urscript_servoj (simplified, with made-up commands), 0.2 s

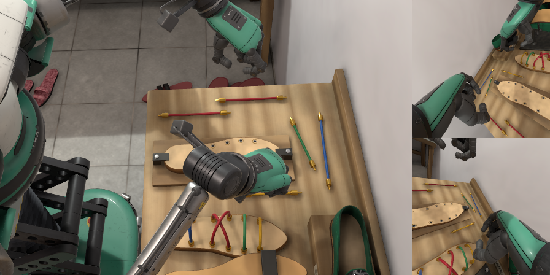R joints 106 48 -71 98 86 -75 13, 575 -127 1026, 0 -1 -100, 79 61 0, 10, tips 17 29 107, 18 65 108, 6 44 74, -10 40 66, -22 39 60. L joints 104 40 -59 101 77 -90 30, 549 94 1084, 1 0 -100, -89 46 -1, 12, tips 17 -27 106, 17 -66 108, 6 -44 74, -10 -40 66, -21 -39 60. Torso joints 170. Base. Camera 511 -521 1813, -3 54 -84, 100 0 -3
right: servoj([1.8449, 0.8460, -1.2350, 1.7187, 1.5094, -1.3112, 0.2290])
right: rq_move(227)
right: set_thumb([0.017, 0.029, 0.107])
right: set_index([0.018, 0.065, 0.108])
right: set_middle([0.006, 0.044, 0.074])
right: set_ring([-0.010, 0.040, 0.066])
right: set_little([-0.022, 0.039, 0.060])
left: servoj([1.8217, 0.7010, -1.0222, 1.7628, 1.3479, -1.5702, 0.5275])
left: rq_move(222)
left: set_thumb([0.017, -0.027, 0.106])
left: set_index([0.017, -0.066, 0.108])
left: set_middle([0.006, -0.044, 0.074])
left: set_ring([-0.010, -0.040, 0.066])
left: set_little([-0.021, -0.039, 0.060])
set_torso([0.170])
set_base([0.000, 0.000, 0.0000])

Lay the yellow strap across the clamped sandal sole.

right: servoj([1.8065, 0.8613, -1.2455, 1.7445, 1.4836, -1.2759, 0.2350])
right: rq_move(230)
right: set_thumb([0.017, 0.027, 0.105])
right: set_index([0.019, 0.060, 0.106])
right: set_middle([0.006, 0.044, 0.073])
right: set_ring([-0.010, 0.040, 0.065])
right: set_little([-0.022, 0.039, 0.059])
left: servoj([1.7457, 0.7791, -0.9967, 1.7663, 1.3879, -1.5046, 0.3711])
left: rq_move(230)
left: set_thumb([0.017, -0.029, 0.106])
left: set_index([0.017, -0.065, 0.108])
left: set_middle([0.006, -0.044, 0.075])
set_base([0.000, 0.000, -0.0003])
